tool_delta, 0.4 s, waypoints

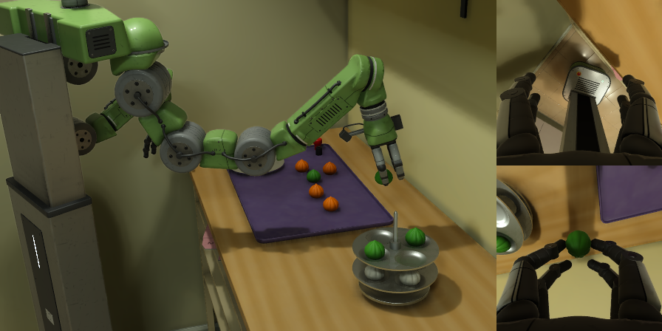R 298 635 1440, 25 97 0, 4 -1 100, 35, tips 19 -26 146, 18 25 146, -18 21 146, -18 -21 145. L -303 762 1957, 0 100 0, 83 0 -56, 126, tips 18 74 147, 18 -74 147, -18 -74 147, -18 74 147. Base. Camera 1663, -2 38 92, 100 6 0

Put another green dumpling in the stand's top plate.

R461349483511499536485t500503500i500495499m500500500r500500500 L500500500 B500500500
